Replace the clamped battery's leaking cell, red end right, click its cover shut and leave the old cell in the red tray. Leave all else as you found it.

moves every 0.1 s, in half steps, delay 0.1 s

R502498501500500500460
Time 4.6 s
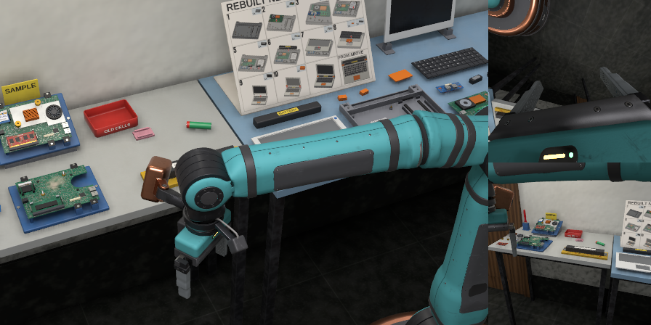C541 R493782495500600500448500414110

R500500521501496502460
R499502556504488507460
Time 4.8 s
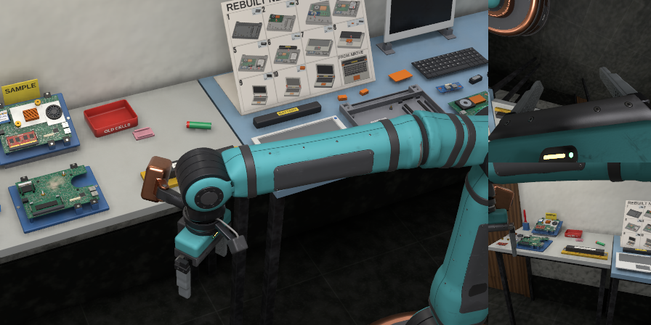C541 R493782495500600500448500414098

R495506590505480512469
R494508615506474514500
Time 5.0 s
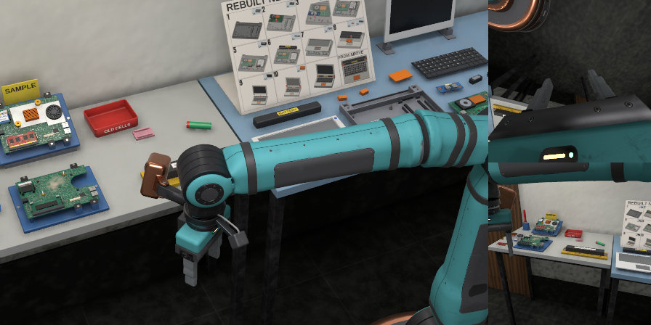C541 R492783500498600501452500412058

R491510624506472514500
R492510629508472517500
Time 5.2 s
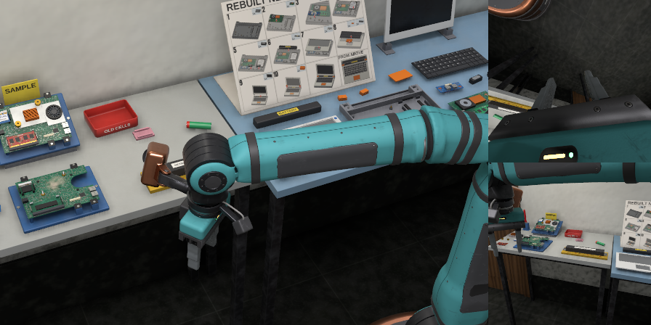C541 R491784513493600503461500408056

R492510631508472517500
R492508631507472519500
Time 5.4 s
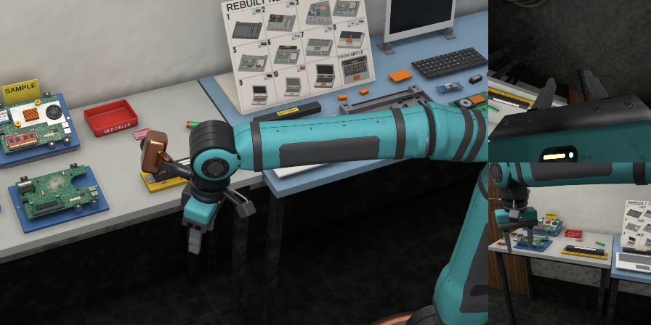C541 R490785521489599503467500406056

R492510631505472518500
R492510631505472518500
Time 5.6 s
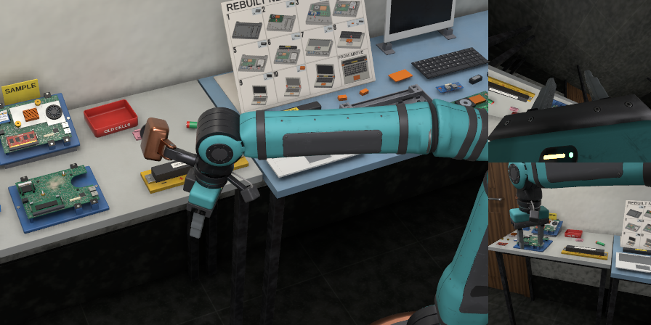C541 R489786535482598504478499403056

R492510631505472518500
R492510631503472518500
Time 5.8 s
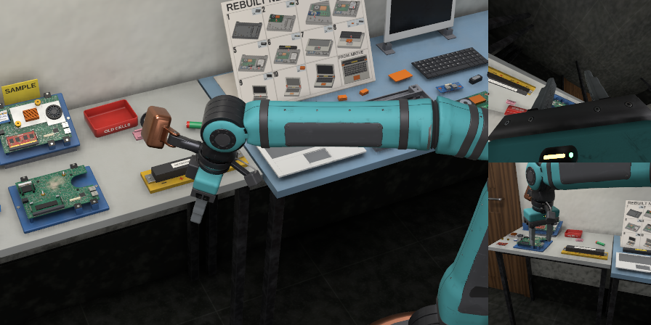C541 R488787544478598503484499401056

R492510631503472518500
R492510631501472517500
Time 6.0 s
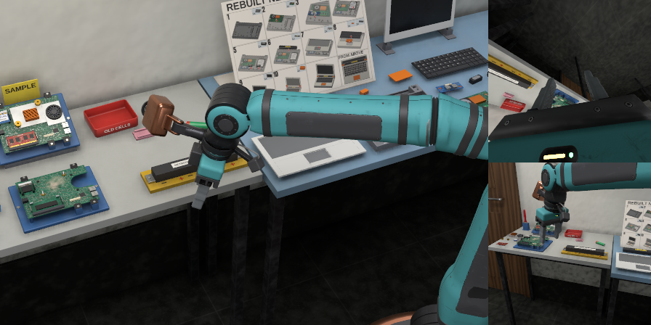C541 R487789558472596501495499400056

R492512631501472519500
R492514631501472519500
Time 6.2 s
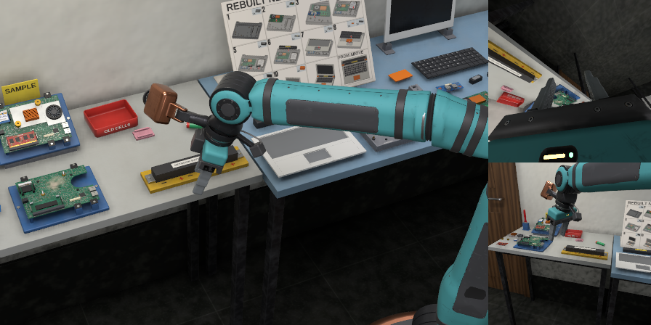C541 R486790569467594498503499400056

R492516629501472519500
R493518627499472516500
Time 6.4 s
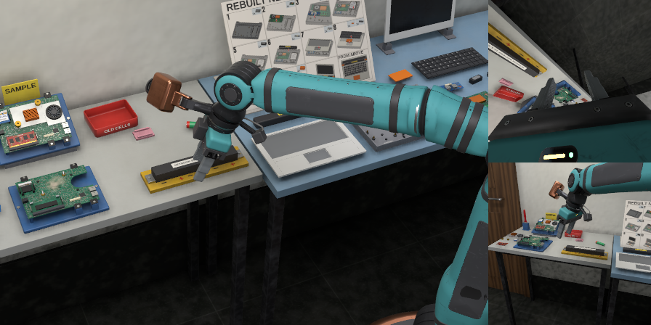C541 R485791581462592495512499401056

R493520627499472516500
R493522627498472516500
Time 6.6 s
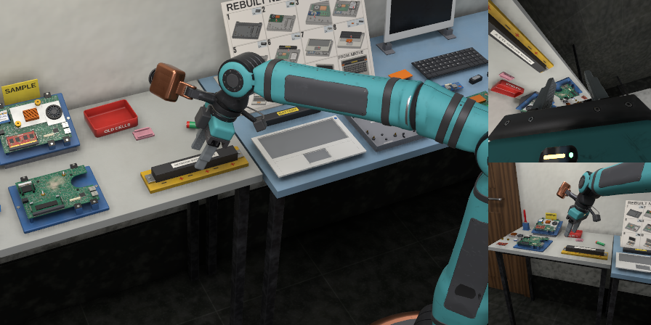C541 R484793592458590491521499402056

R493526625498472516500
R492528623496472515500
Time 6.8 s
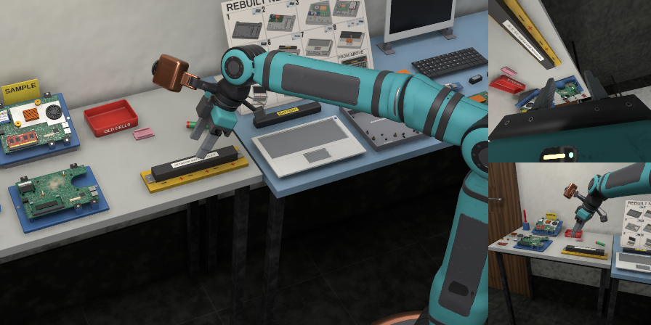C541 R483795603455588486529500404056

R493530612496476515500
R495528598496478513500
